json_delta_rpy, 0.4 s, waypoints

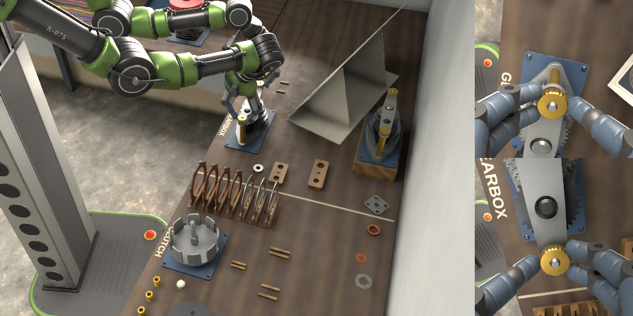R 519 91 944, 2 -1 -100, 96 -29 2, 22, tips 0 -20 146, 12 19 147, -12 18 147. L 561 252 943, -3 0 -100, 99 -12 -3, 22, tips 0 20 146, 12 -19 147, -12 -19 147. Base. Camera 609 -948 1863, -7 69 -72, 100 9 -1

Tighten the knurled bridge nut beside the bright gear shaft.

{"right": {"position": {"x": 0.1, "y": 0.2, "z": -0.2}, "rotation": {"roll": -0.1, "pitch": 0.1, "yaw": -1.7}, "grip": 0.02, "thumb": {"thumb_x": 0.0, "thumb_y": 30.2, "thumb_z": -16.0}, "index": {"index_x": 0.0, "index_y": -25.1, "index_z": -11.0}, "middle": {"middle_x": 0.0, "middle_y": -23.1, "middle_z": -10.6}}, "left": {"position": {"x": 0.1, "y": -0.1, "z": -0.1}, "rotation": {"roll": 0.0, "pitch": 0.1, "yaw": -1.6}, "grip": 0.02, "thumb": {"thumb_x": 0.0, "thumb_y": -36.2, "thumb_z": -21.9}, "index": {"index_x": 0.0, "index_y": 28.9, "index_z": -13.7}, "middle": {"middle_x": 0.0, "middle_y": 29.4, "middle_z": -15.0}}, "base": {"forward": 0.3, "left": 0.5, "turn_left": 0.0}}
